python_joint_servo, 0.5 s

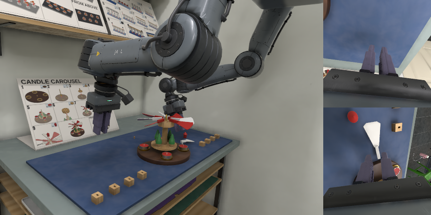R joints 9 -6 -6 66 -10 -101 -77, 372 -147 929, -43 -1 -90, -90 -10 43, 22. L joints -1 16 -3 94 -60 -73 66, 419 254 990, 18 0 -98, 0 100 0, 15. Torso joints 718. Base. Camera -136 644 1203, 61 -77 -19, -77 -63 7
right.servo_j([0.160, -0.103, -0.100, 1.157, -0.180, -1.770, -1.349])
right.gripper.move(0.022)
left.servo_j([-0.020, 0.271, -0.060, 1.642, -1.051, -1.280, 1.147])
left.gripper.move(0.015)
torso.move(0.718)
base.move(0.000, 0.000, 0.000)

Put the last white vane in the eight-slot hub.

right.servo_j([0.176, -0.103, -0.088, 1.083, -0.192, -1.734, -1.369])
left.servo_j([-0.020, 0.270, -0.058, 1.642, -1.054, -1.281, 1.147])
